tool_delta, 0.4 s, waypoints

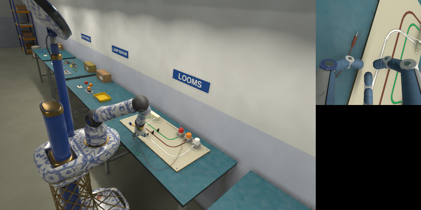R -89 952 1295, -3 83 56, 84 -28 46, 23, tips 0 -19 133, 17 10 133, -17 10 132. Base. Camera 1022, 3 46 89, 100 -6 0

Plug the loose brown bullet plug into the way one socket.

R520438538511505485501t500500500i500500501m500500500 B500500500
